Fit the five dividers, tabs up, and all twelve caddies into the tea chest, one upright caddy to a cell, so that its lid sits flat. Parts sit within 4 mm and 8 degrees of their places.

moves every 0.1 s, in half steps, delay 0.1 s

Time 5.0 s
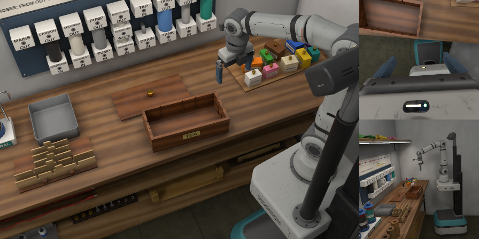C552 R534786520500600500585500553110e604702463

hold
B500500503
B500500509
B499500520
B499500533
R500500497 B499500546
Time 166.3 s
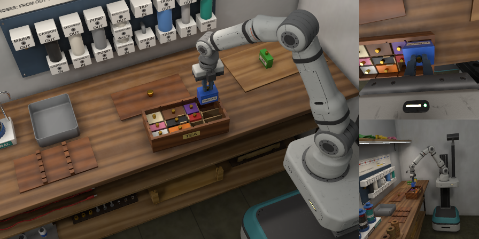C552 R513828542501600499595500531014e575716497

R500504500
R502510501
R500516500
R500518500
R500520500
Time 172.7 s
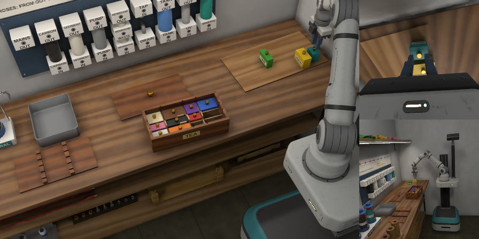C552 R635847620499600499530500404025e626738542

R498518499
R499506502500500500482
hold
hold
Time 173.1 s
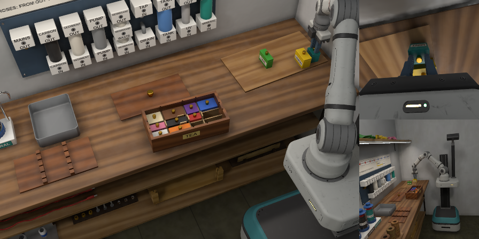C552 R635851620499600499530500404022e626739543

hold
hold
hold
R500496500
R501478498
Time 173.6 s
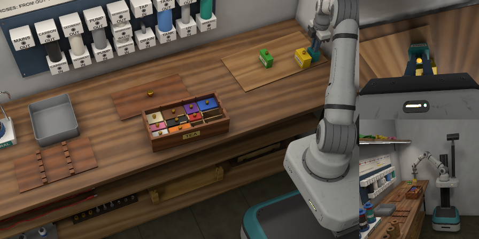C552 R635850620499600499530499404013e626739543

R501456498
R498430499
R497412497
R486402488500496500500
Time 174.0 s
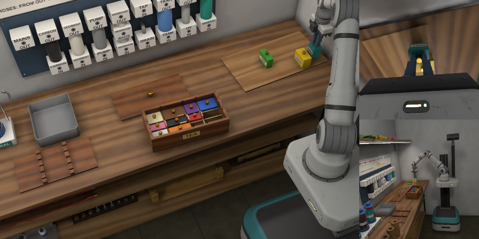C552 R635837620499600499530500404013e625733538

R471406476500490500500
R442430454500480500500
R417456433500470500500
R402480421500466500500
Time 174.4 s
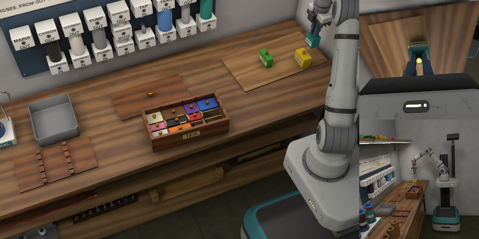C552 R624822611499600500542500409013e620722527

R398494417497464500500
R396500415497464500500
R396500415499462502500
R394500414500462500500
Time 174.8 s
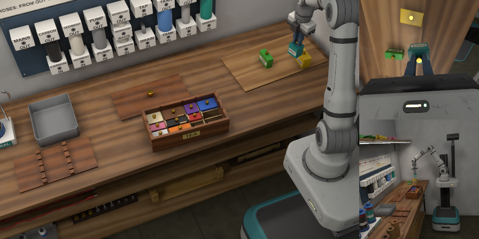C552 R602821594500600499565500424013e611714514

R394500414500464500500
R393500416499464502500
R396500415499464502500
R396500415499462502500
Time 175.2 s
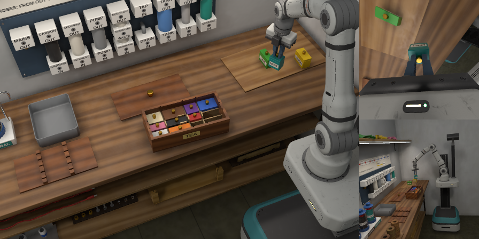C552 R580821576500600500583500444013e604709503

R394500414499462502500
R394500414499464502500
R395500417499464502500
R393500419499464502500
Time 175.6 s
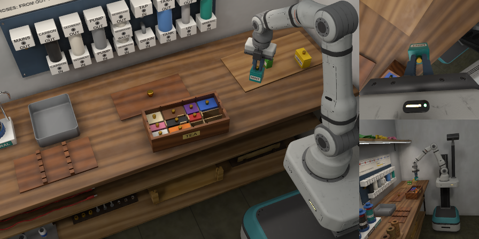C552 R558821558500600499595500468013e598707494

R393500416499462502500
R393498416499462502500
R393498416499464502500
R393500416500464500500
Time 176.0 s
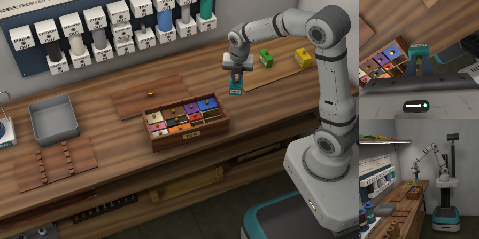C552 R536821541500600499600500494013e591708489

R393500416500464500500
R393500419499464502500
R398502422499466502500
R412508431499470502500
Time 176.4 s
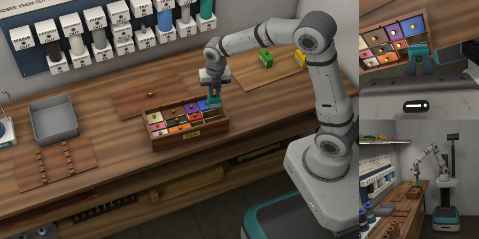C552 R514822523501600500598499520013e581710486

R428516445499476502500
R458524470499486502500
R482528490
R497522500
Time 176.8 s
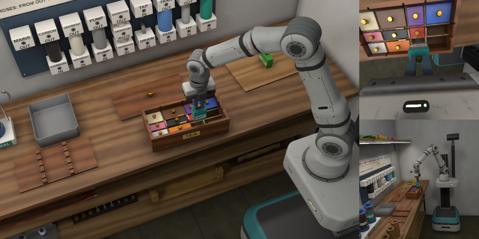C552 R504826516500600499595500531013e574713485

R500516500500500500500
R500508500
hold
hold
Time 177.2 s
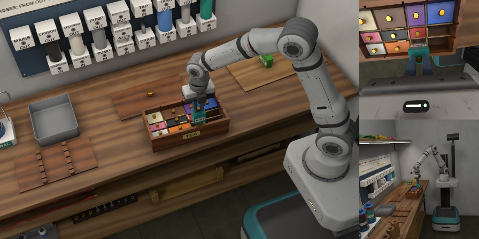C552 R504828516500600499595500531013e573714485

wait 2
R499504502
R499510502
R499516502
R500518500
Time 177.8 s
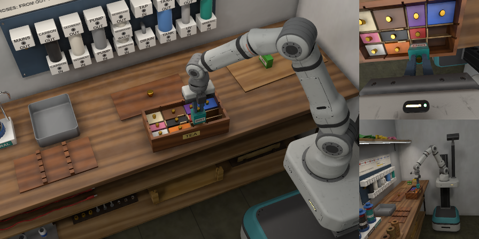C552 R504830516500600499595500531013e572714486

R500520500
R500522500
R500522500
R500522500
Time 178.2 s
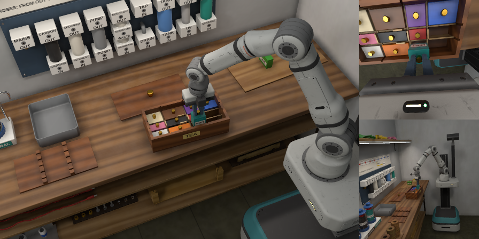C552 R504835516500600499595500531013e569716487

R500522500
R500522500
R500524500
R501526498
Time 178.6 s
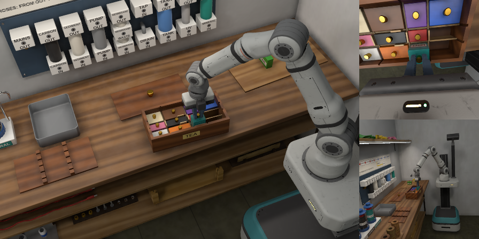C552 R504840516500600499595500531013e567718488

R500528500
R500530500
R500530500
R500530500
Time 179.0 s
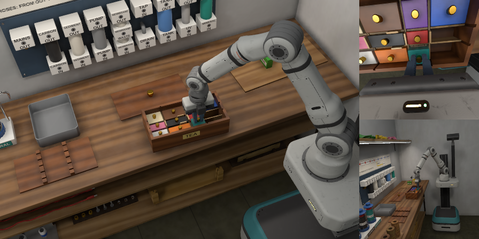C552 R504846516500600499595500531013e564720490

R500524500
R500516500
hold
R500502500
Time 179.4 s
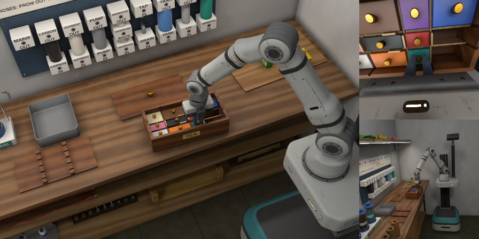C552 R504850516500600499595500531013e562722490

hold
hold
R500502500500500500511
hold
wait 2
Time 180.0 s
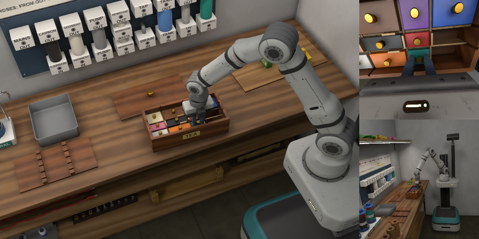C552 R504850516500600499595500531024e561722490

R500486500
R500464500
R508442509500504500500
R521432525500510500500
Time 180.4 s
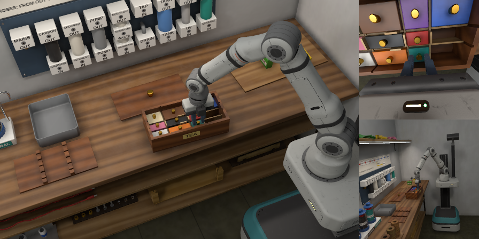C552 R504844517500600499595500530024e565719489

R539442551500522500500
R559464576500532500500
R572486592500540500500
R577496598500542500500
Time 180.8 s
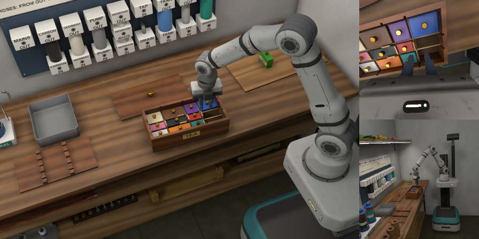C552 R515835531500600499600500510024e575715493

R580502601501544498500
R579502602501544498500
R579502602501544498500
R579502602500544500500
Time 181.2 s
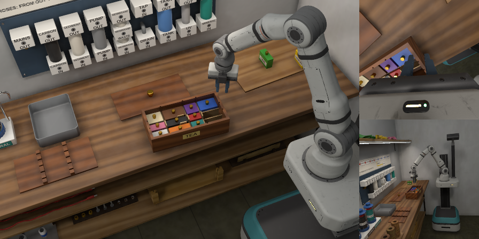C552 R532835552500600499598500478024e582715501

R579502602500544500500
R579500602501544498500
R577500601501544498500
R577502601501544498500
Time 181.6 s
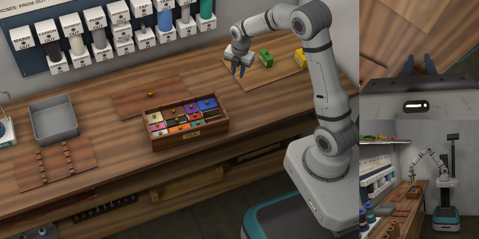C552 R549836573500600499585500448024e588718512

R579502602501544498500
R580500601501542498500
R579500602500542500500
R577502601500544500500
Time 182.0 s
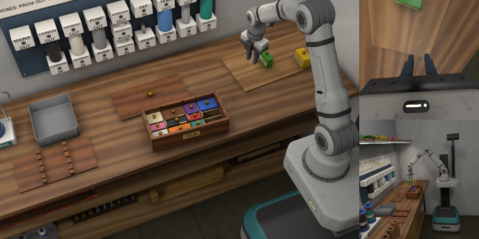C552 R566836594499600499565499424024e594723523

R574504596501542498500
R566506586501538498500
R551514566501528498500
R531526541503516500500
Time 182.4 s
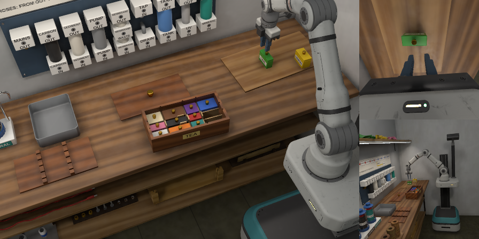C552 R580838612500600499542499409024e599731534

R513528519503508500500
R503522505
R500514500500500500500
R500506500
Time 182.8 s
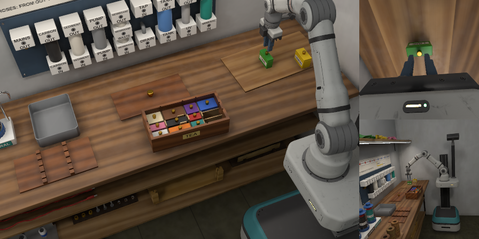C552 R582843614500600499539500408024e600733537

hold
R500500500
hold
R498508499
R498524499
R501536498
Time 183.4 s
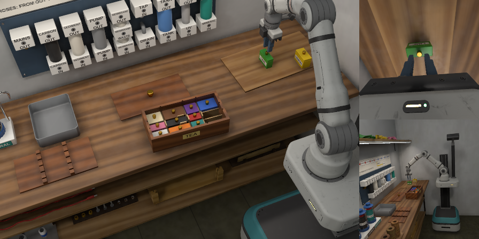C552 R582844614499600500539500408024e600734538

R501536498
R500526500
hold
R500504500500500500482
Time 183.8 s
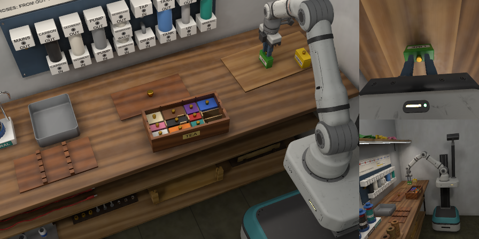C552 R582850614499600499539500408024e599737540

R500500500
hold
hold
hold
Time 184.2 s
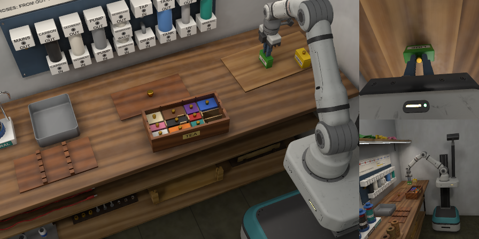C552 R582851614499600499539500408014e599737540

hold
R500488500
R500470500
R501444498
R501422498
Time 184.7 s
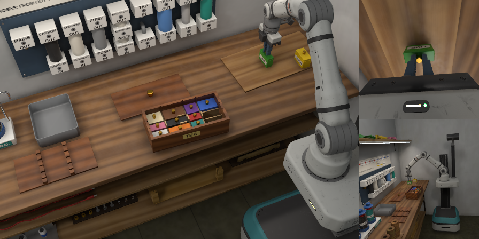C552 R582847614499600499539500408013e600734538

R495408493500498500500
R487404484500492500500
R471416463500480500500
R450438435500466500500
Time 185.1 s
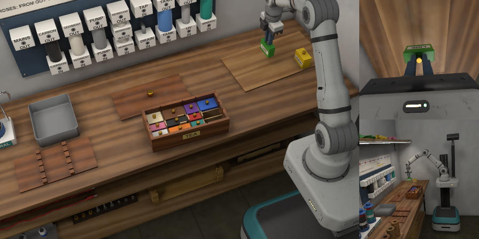C552 R580828612499600500543500410013e600726529

R433466412500456500500
R424486400498450499500
R423496396498448499500
R420500396499446502500
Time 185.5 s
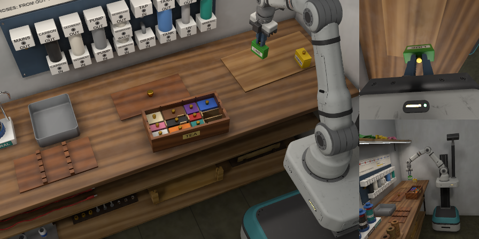C552 R566821594500600500570500428013e596717515

R420500396499446502500
R421500395499446502500
R421500395500448500500
R420500396500448500500
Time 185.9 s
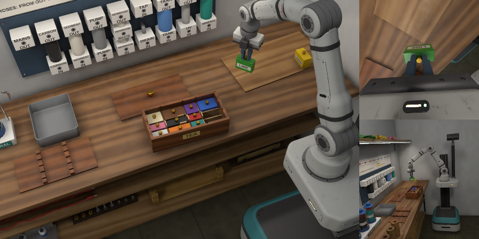C552 R551821575500600500590500456013e592713506

R420500396497446500500
R420500396497446500500
R421500398499448502500
R423500402499450502500
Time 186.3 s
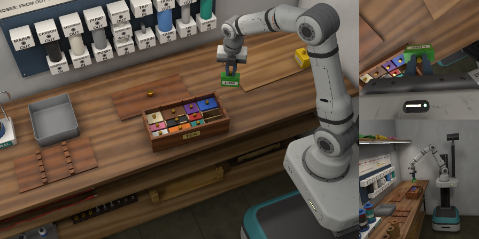C552 R532821550501600500600499498013e586710494

R431506411500454500500
R442514426500462500500
R461522449499474502500
R482526477497488500500
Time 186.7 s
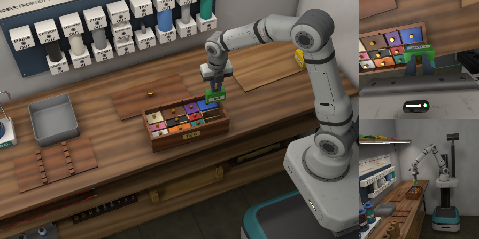C552 R518823532501600500596499529013e581711489

R495524496
R499518502
R500512500
hold
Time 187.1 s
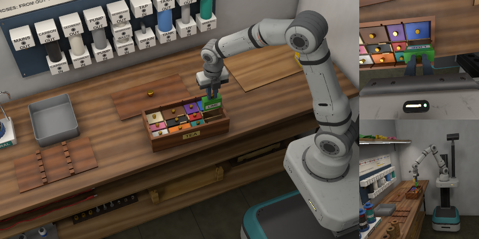C552 R517828531501600499595500532013e579712491

hold
hold
R500504503502500501500
R500510503
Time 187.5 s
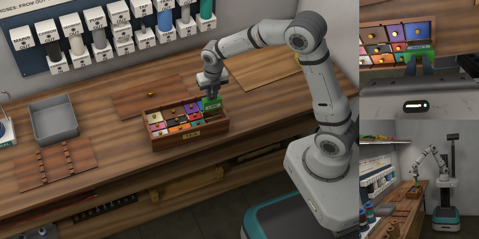C552 R517829531500600499595500532013e579712491

R500516500
R500520500
R500522500
R500522500
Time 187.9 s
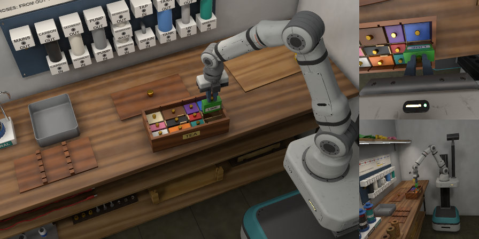C552 R517833531500600500595500532013e577713492

R500520500
R499520502
R500520500
R500522500
